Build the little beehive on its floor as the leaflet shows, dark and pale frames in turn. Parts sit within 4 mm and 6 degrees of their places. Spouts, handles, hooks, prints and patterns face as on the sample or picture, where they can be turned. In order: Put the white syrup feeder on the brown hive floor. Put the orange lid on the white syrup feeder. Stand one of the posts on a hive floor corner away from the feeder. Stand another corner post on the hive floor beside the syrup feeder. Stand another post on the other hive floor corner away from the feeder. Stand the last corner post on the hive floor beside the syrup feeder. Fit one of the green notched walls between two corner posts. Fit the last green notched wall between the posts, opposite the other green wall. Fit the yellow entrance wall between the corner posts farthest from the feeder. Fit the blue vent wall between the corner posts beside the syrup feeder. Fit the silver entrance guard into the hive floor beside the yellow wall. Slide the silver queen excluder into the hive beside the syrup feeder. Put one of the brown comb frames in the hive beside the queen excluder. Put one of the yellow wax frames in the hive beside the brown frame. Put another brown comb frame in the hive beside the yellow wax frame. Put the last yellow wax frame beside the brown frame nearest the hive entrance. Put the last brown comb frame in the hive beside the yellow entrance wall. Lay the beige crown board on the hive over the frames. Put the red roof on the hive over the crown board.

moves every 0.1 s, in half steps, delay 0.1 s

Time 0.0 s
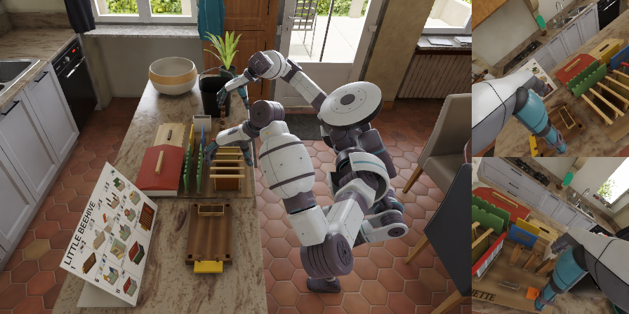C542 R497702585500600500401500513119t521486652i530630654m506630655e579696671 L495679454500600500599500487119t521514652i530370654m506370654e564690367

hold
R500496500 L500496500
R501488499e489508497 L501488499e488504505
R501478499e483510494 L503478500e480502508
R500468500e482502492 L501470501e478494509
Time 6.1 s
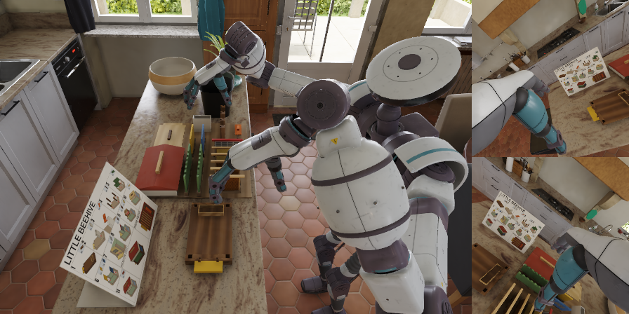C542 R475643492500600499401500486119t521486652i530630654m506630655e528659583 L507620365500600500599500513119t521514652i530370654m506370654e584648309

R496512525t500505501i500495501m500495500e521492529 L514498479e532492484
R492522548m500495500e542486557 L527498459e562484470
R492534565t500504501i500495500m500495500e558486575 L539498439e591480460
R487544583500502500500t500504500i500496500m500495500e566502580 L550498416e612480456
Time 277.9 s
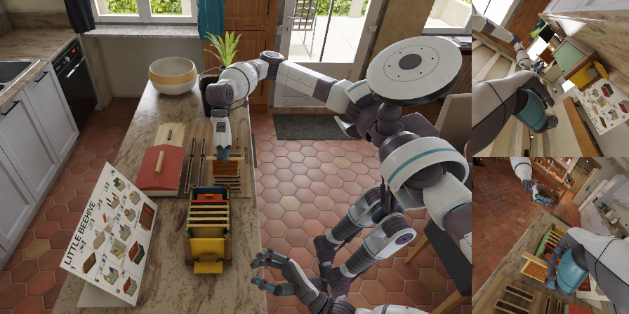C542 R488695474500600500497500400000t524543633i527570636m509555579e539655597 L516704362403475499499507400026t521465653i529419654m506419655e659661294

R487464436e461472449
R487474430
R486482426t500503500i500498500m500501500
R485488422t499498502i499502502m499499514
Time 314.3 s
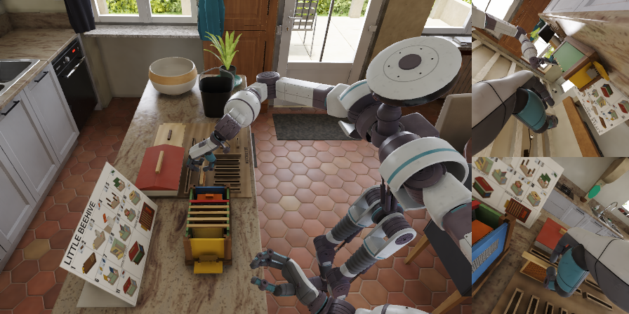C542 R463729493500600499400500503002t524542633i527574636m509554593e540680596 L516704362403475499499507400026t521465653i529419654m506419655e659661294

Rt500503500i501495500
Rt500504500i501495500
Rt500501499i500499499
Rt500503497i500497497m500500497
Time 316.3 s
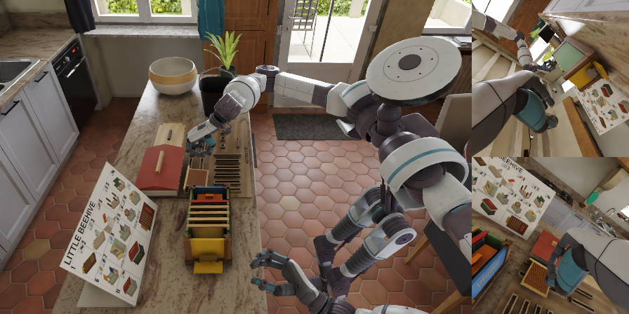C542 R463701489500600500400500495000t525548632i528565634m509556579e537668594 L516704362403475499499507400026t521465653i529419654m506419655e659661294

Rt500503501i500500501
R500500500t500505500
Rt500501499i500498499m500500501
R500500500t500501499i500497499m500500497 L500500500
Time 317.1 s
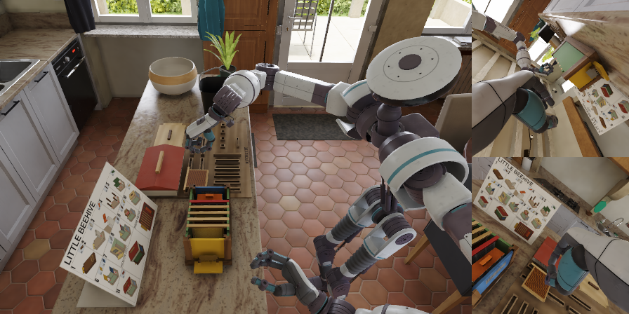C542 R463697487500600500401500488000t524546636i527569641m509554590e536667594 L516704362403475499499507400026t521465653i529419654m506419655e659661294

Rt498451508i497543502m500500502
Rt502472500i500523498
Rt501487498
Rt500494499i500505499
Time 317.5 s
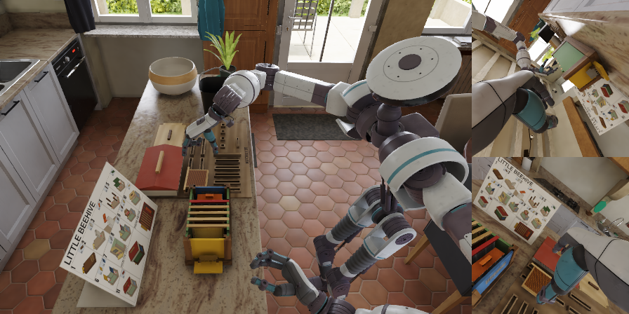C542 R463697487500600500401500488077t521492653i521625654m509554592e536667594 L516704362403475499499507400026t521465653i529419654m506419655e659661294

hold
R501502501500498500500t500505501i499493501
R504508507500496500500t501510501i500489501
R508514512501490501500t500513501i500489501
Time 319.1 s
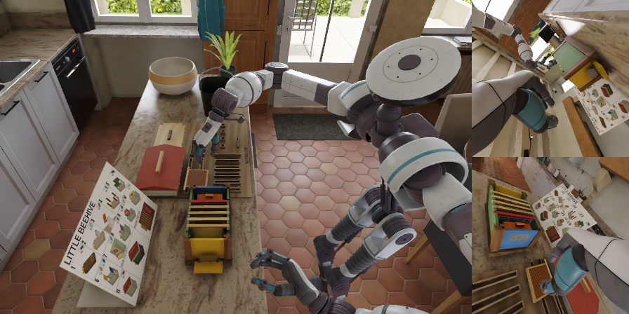C542 R468711494493600502432497426029t521520653i523584655m509554593e550673608 L516704362403475499499507400026t521465653i529419654m506419655e659661294

R503528506500462503500t500510500i500496500
R503528506498460504500t500511500i500498500
R504530504498460504500t500501500i500498500
R503530506500462503500t500504499i501494499m500500499
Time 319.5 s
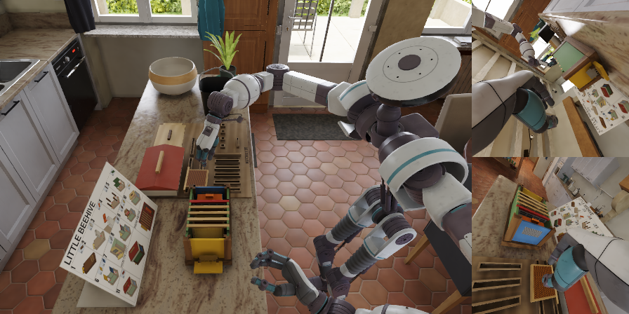C542 R469717495489599500455495411013t521533653i523578655m509554593e552676609 L516704362403475499499507400026t521465653i529419654m506419655e659661294

R503528503500462503500t500502500i500499500m500500501e497510494
R503532503498462504500t500505500i500501500e496512493
R501542504497466503500t500499500i500502500m500500501
R503556506499472501500t500502500i500502500
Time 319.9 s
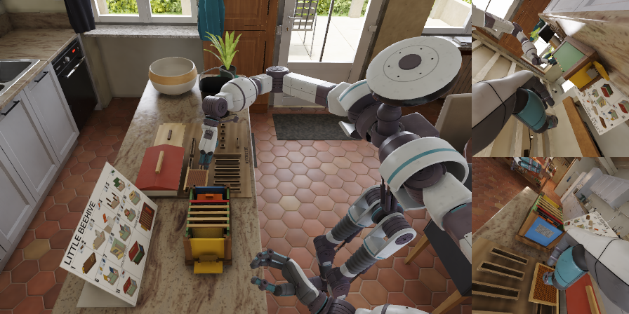C542 R469722496487599496481493402008t521536653i524576655m509554593e552678608 L516704362403475499499507400026t521465653i529419654m506419655e659661294

R501560504t500502500
R501556501
R501546501501500499500
R500528500
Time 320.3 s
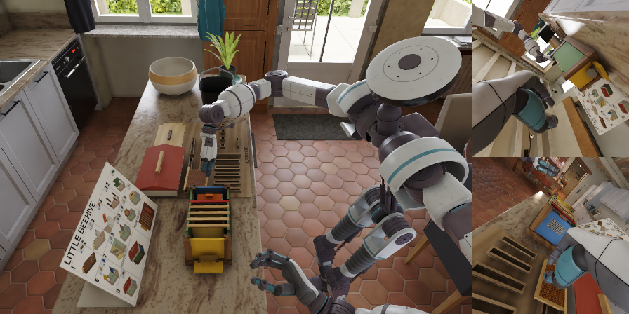C542 R469734497487599493494493400007t522538653i524577655m509554593e552684607 L516704362403475499499507400026t521465653i529419654m506419655e659661294

R500512500
hold
hold
hold
hold
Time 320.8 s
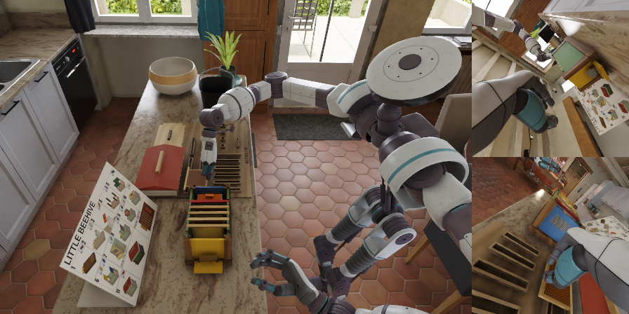C542 R470738497487599494494493400007t522539653i524577655m509554593e552685607 L516704362403475499499507400026t521465653i529419654m506419655e659661294

hold
R501500499
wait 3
R499502499
R497506497
R497510497
R499510499
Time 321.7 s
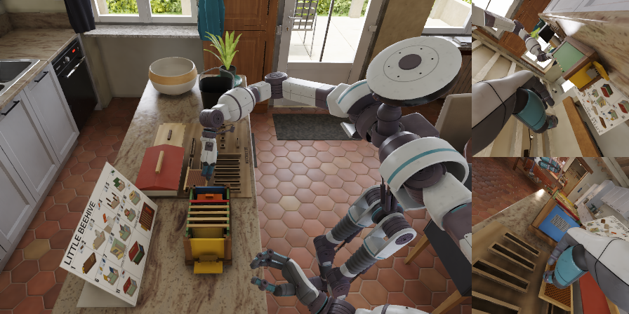C542 R469738496487599494494493400007t522539653i524577655m509554593e552686606 L516704362403475499499507400026t521465653i529419654m506419655e659661294

R503508500500500503500
R506508500500500508500e509494510
R507508502499500514500
R507508502499500520500
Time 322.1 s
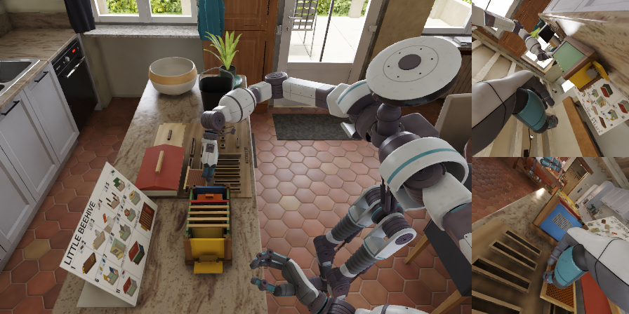C542 R470741496482598494494493400007t522539653i524578655m509554593e554685608 L516704362403475499499507400026t521465653i529419654m506419655e659661294

R510510502498500521500
R510512499499500523500
R508510500499500523500
R508512500499500523500
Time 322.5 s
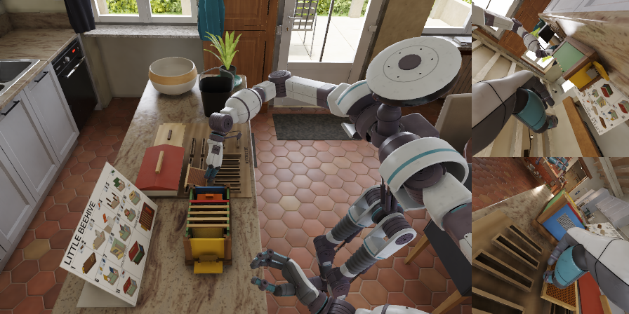C542 R471742496469595494495492400007t522539653i524578655m509554593e558686611 L516704362403475499499507400026t521465653i529419654m506419655e659661294

R506512500498500515500
R503510500
R500508500
R497508500
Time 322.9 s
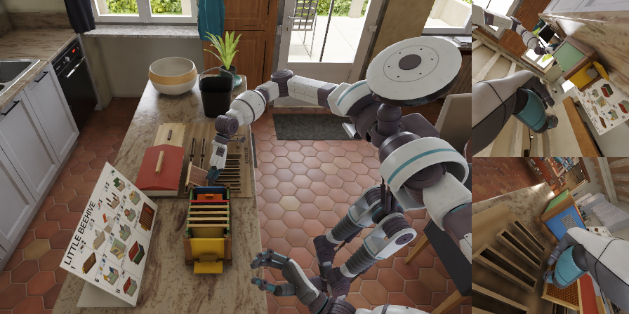C542 R472744496461592493496490401007t522539653i524578655m509554593e561686613 L516704362403475499499507400026t521465653i529419654m506419655e659661294

R497508500
R499506499
R497504500500500503500
hold
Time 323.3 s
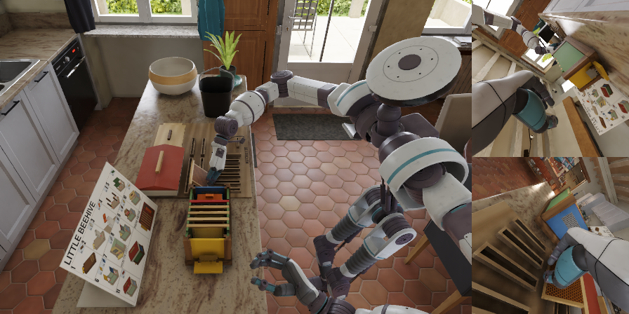C542 R471745496461592493496490401007t522539653i524578655m509554593e561687613 L516704362403475499499507400026t521465653i529419654m506419655e659661294

R496504501500500503500
R494504500
R500500500500500500500
R500502500
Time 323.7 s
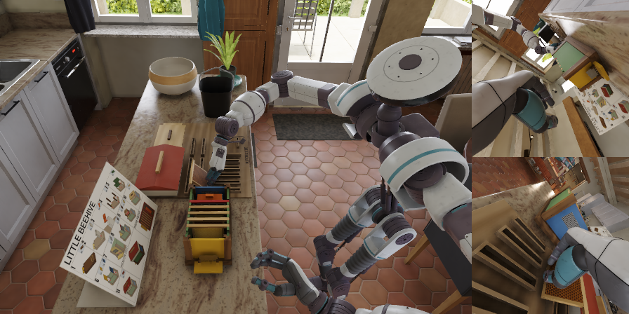C542 R471745496459591493496490401006t522539653i524578655m509554593e561687613 L516704362403475499499507400026t521465653i529419654m506419655e659661294

Rt499499500
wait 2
Rt499499500
Rt498499500
R500502500500498503500t498499501
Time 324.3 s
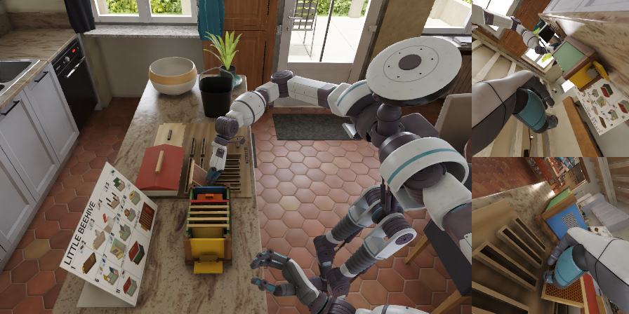C542 R471746496459591493496490401006t522539653i524578655m509554593e561687613 L516704362403475499499507400026t521465653i529419654m506419655e659661294

R503502500
R506502500
R506504500499500499500
R503504500500500497500t500499500
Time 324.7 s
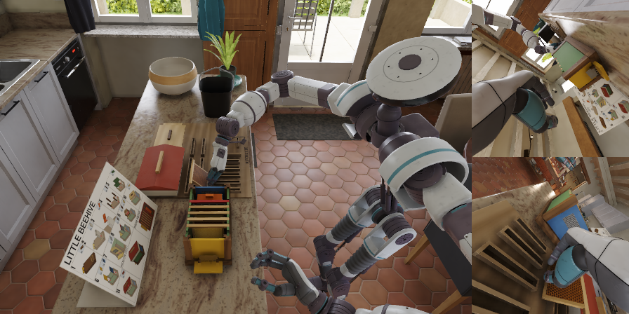C542 R472746496458591492497490401007t520538654i524578655m509554593e562687614 L516704362403475499499507400026t521465653i529419654m506419655e659661294

R500504500500500497500
hold
R497502500
R494502500t501500499
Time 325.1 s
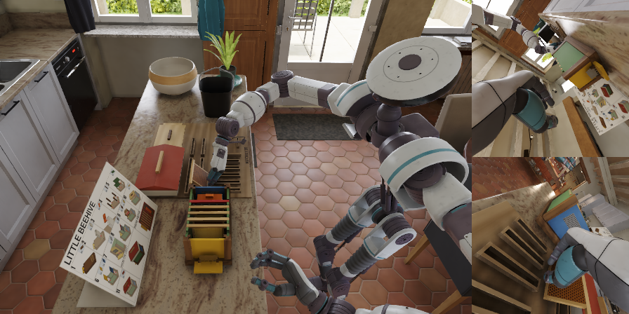C542 R472746496459591492497490401007t520538654i524578655m509554593e562687614 L516704362403475499499507400026t521465653i529419654m506419655e659661294

R492502500
R492502500500500503500
R492502500
R494502500498500504500
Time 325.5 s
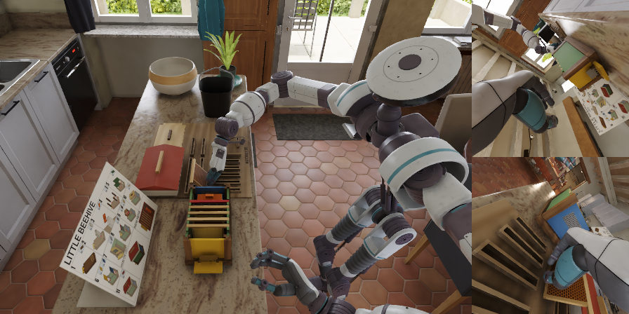C542 R471746496459591492496490401007t522538653i524578655m509554593e561688613 L516704362403475499499507400026t521465653i529419654m506419655e659661294

R494500500500500506500
R497500500500500508500t500500501
R497500500500500508500
R499502501500500506500
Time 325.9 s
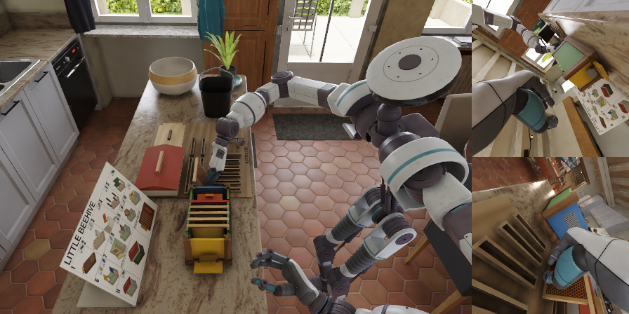C542 R470746496454589492497490401007t522539653i524578655m509554593e562688614 L516704362403475499499507400026t521465653i529419654m506419655e659661294

R497502500500500506500t499500500
hold
R499502501498500504500
R499500501500500506500
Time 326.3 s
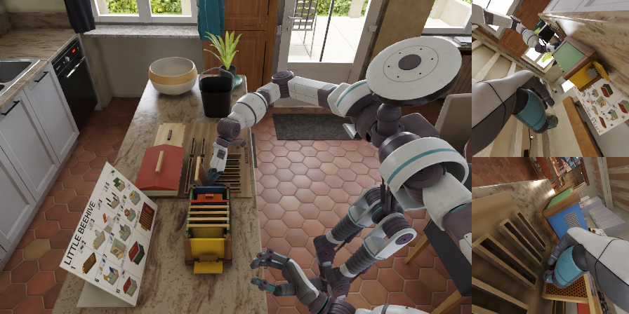C542 R469746496452587492497489401006t522539653i524578655m509554593e563688614 L516704362403475499499507400026t521465653i529419654m506419655e659661294

R499500501500500506500t499499500
R499500499500498506500
hold
R500502500500500503500
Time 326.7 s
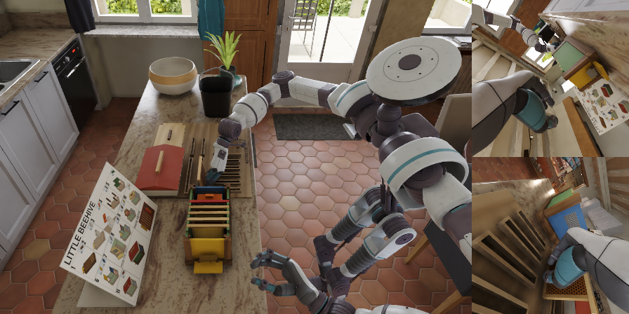C542 R469746496449585491498489401007t522538653i524578655m509554593e564688615 L516704362403475499499507400026t521465653i529419654m506419655e659661294

hold
Rt499500500
hold
hold
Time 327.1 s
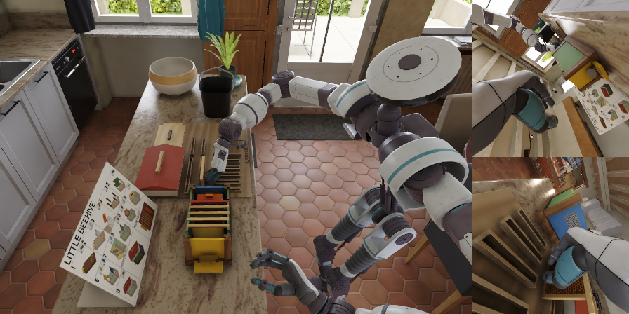C542 R469747497448585492498489401007t521538653i524578655m509554593e564688615 L516704362403475499499507400026t521465653i529419654m506419655e659661294

Rt500501500
R503500500
R506498500
R508494500
R513486499
R520472501
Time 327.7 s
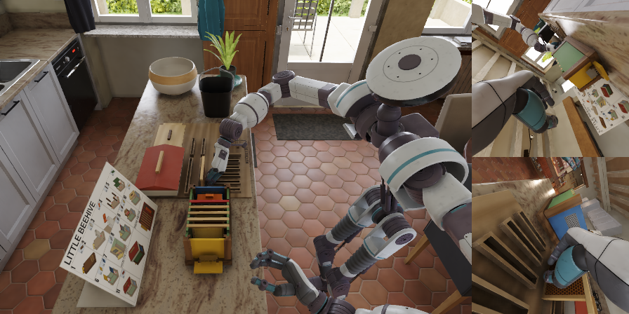C542 R470746496448585492498489401006t521539653i524578655m509554593e565688615 L516704362403475499499507400026t521465653i529419654m506419655e659661294

R531452501
R542434502
R550426501
R547428500
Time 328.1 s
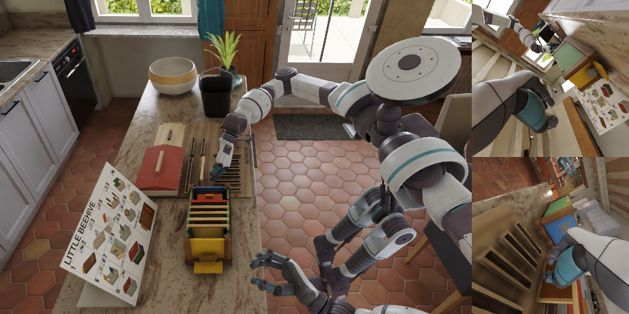C542 R476737497448585492498489401006t521539653i524578655m509554593e568684618 L516704362403475499499507400026t521465653i529419654m506419655e659661294

R535446500
R521468499
R508486500
hold
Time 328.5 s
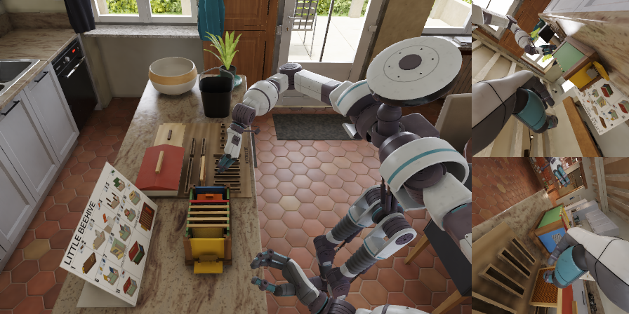C542 R484726497448585492498489401006t521539653i524578655m509554593e572680621 L516704362403475499499507400026t521465653i529419654m506419655e659661294

hold
hold
hold
Rt500494501i499508502
Rt500479503i498525503
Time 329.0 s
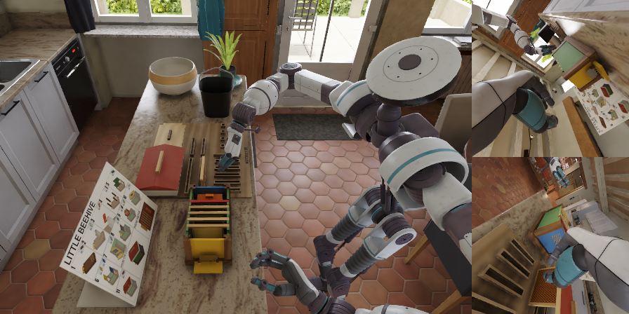C542 R484725497448585492498489401006t521539653i524578655m509554593e572680622 L516704362403475499499507400026t521465653i529419654m506419655e659661294

Rt500464502i498531502
Rt501459499i499539497
Rt501471497i500529495
Rt500482496
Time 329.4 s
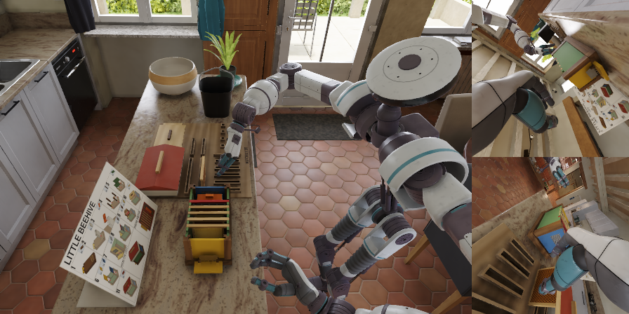C542 R484725497448585492498489401059t521504656i521613657m509554593e572680622 L516704362403475499499507400026t521465653i529419654m506419655e659661294

hold
hold
R499488499t500503501i500498501
R497478500500502500500t500508501i500495502e496490498
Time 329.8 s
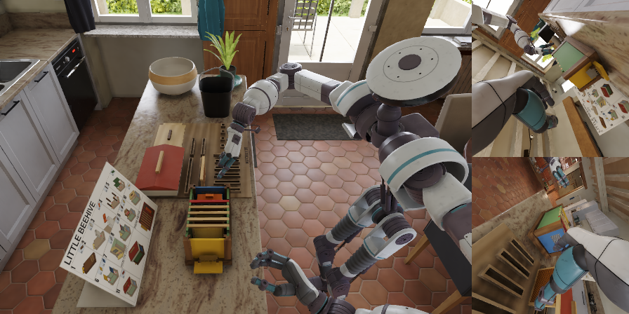C542 R484725497448585492498489401084t521487652i522629653m509554593e572680622 L516704362403475499499507400026t521465653i529419654m506419655e659661294

R493472498500512497500t500511501i500492502e490490495
R490476498500524492500t500511500i500490501e482492492
R486478497500532489500t500510500i500491500
R486484497501536486500t500510500i500493499
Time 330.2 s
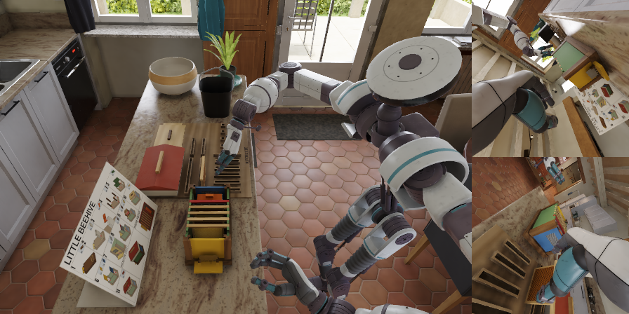C542 R482720497449586496490489401068t522499653i522619656m509554593e570678621 L516704362403475499499507400026t521465653i529419654m506419655e659661294

R483484496499538487500t500510500i500493499
R483490496499538487500t500510496i499492500
R482492498498538489500t501510489i500491496
R482494498496538487500t502510485i501490490
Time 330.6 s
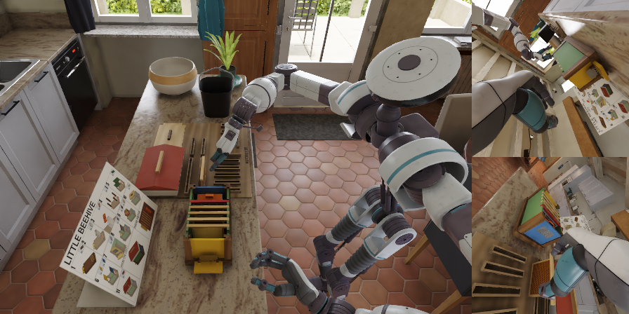C542 R479718497460591508460491409047t522514651i521607655m509554593e562680616 L516704362403475499499507400026t521465653i529419654m506419655e659661294

R480494499496538487500t502507486i502490485
R479494501496538487500t501506490i502491485
R479496501495538488500t500508495i502491491
R479500501493538490500t500510498i502491496
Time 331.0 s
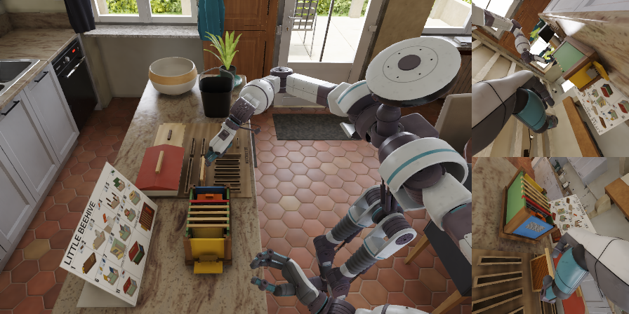C542 R476717497471595514439493421031t524523636i524594639m509554593e557681612 L516704362403475499499507400026t521465653i529419654m506419655e659661294

R480502499493536490500t500509499i501491499
R479500501493538490500e474502478
R479500501492538491500i500495500
R480500502490538493500t500499500i500496500
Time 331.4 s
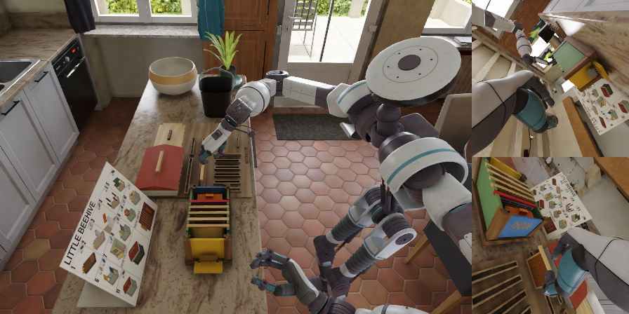C542 R472717497484598515418495443014t524534633i526582635m509554593e551683606 L516704362403475499499507400026t521465653i529419654m506419655e659661294

R481506504489538491500t501500500
R480502505490538493500t500502500i500499500
R480502502490536493500t500500499i500499500
R482506501489536494500t500502499i500497499m500500498
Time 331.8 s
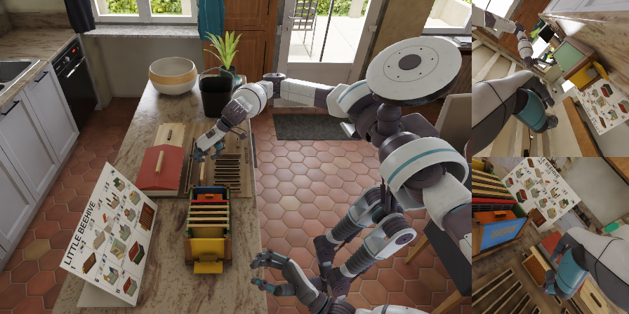C542 R469717498492599511407497465012t524534633i526579635m509554593e548685603 L516704362403475499499507400026t521465653i529419654m506419655e659661294

R483506502487538495500t500501500i500500499m500500499
R483508502489538497500t500500501i500500499
R481512504490532498500t500502500i500502500m500500501e488508487
R484520504493526498500i500501501e493508490
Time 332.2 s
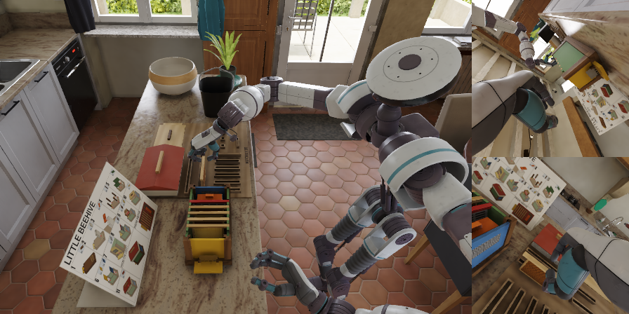C542 R465719498499600503400499494010t524535633i526578634m509554592e544688598 L516704362403475499499507400026t521465653i529419654m506419655e659661294

R489524502496516498500e497508494
R494520500
R500518500
hold
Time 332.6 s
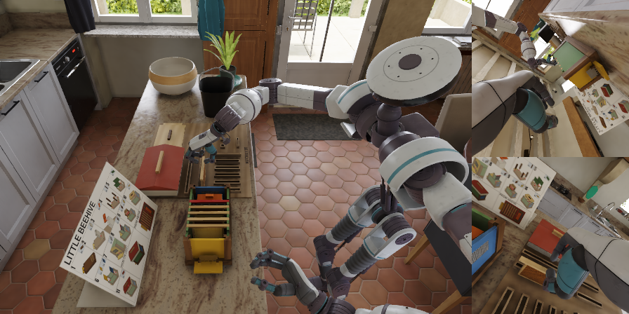C542 R463723498500600500400500503009t524537633i526580635m509554593e544689598 L516704362403475499499507400026t521465653i529419654m506419655e659661294

hold
hold
R500512500
R500522500i500498500
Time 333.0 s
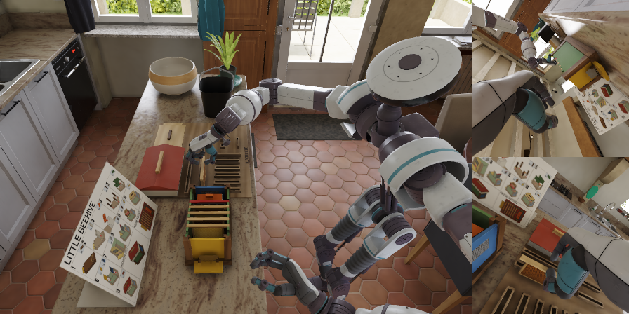C542 R463723498500600500400500503009t524537633i526580635m509554593e544689598 L516704362403475499499507400026t521465653i529419654m506419655e659661294

R500526500t500504500i501495500
R500520500
R500516500i501495500
Rt500502500i500495500
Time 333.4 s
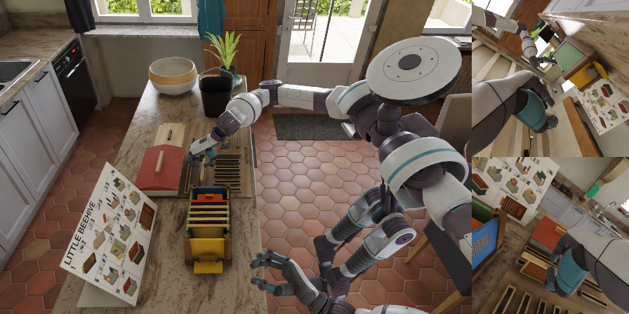C542 R463728498500600500400500503004t524541633i527575636m509554593e545691598 L516704362403475499499507400026t521465653i529419654m506419655e659661294

R500502500t500502500i500495500
Rt499503500i500495500
Rt500504500i501495500
Rt500499500i500499500
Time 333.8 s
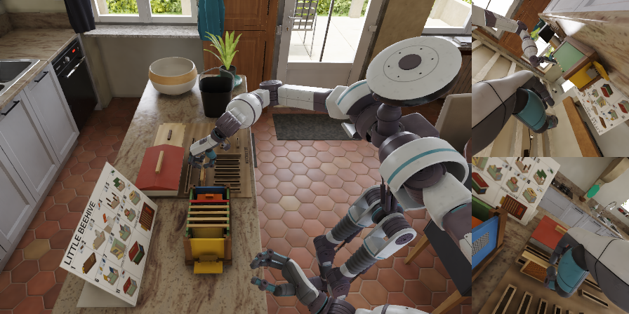C542 R463729498500600500400500503000t524543634i527569637m509554593e545692598 L516704362403475499499507400026t521465653i529419654m506419655e659661294

Rt500502499i500498498m500500499
Rt501504498i501496497m500500496
Rt501506497i501495497
Rm500500496
Rt501506497i501494497m500500496
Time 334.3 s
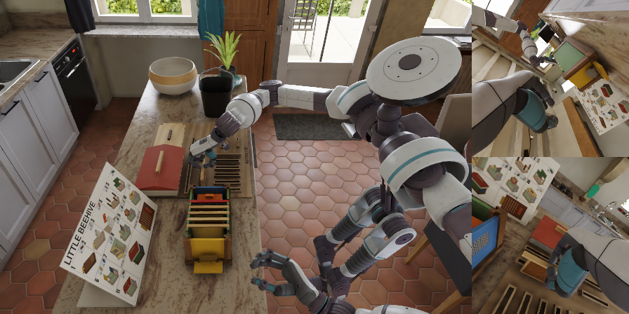C542 R463729498500600500400500503000t524542633i527569636m509554589e545692598 L516704362403475499499507400026t521465653i529419654m506419655e659661294

Rm500500496
R500498500m500500496
R500494500
R500488500m500500496
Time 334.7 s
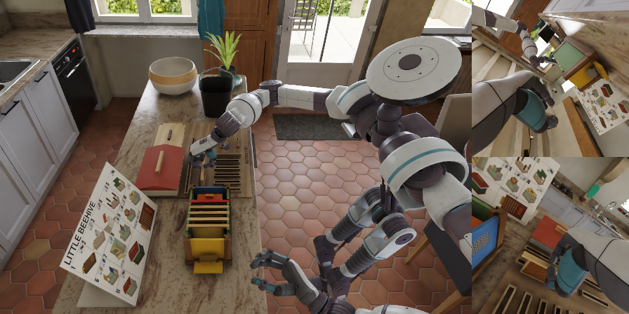C542 R463729498500600500400500503000t524542633i527569636m509555584e545692598 L516704362403475499499507400026t521465653i529419654m506419655e659661294

R503484500
R503482500m500500496
R503482500
R500482500m500501498
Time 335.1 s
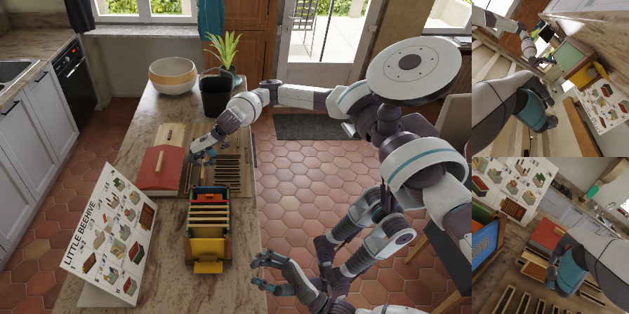C542 R463725498500600500400500503000t524542633i527569636m509555579e545690598 L516704362403475499499507400026t521465653i529419654m506419655e659661294

R500486500
R500490500
hold
hold
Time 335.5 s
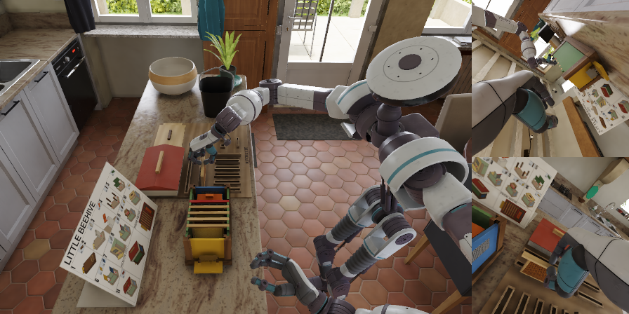C542 R463723498500600500400500503000t524542633i527569636m509555579e544690598 L516704362403475499499507400026t521465653i529419654m506419655e659661294

hold
R500494500
R500488500
R500476500
R500466500
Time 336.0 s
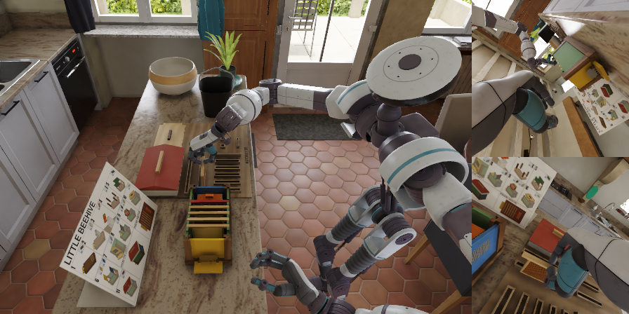C542 R463722498500600500400500503000t524542633i527569636m509555579e544689598 L516704362403475499499507400026t521465653i529419654m506419655e659661294

R500450497e490476498
R502440496
R500428494500496500500
R502424493500492500500
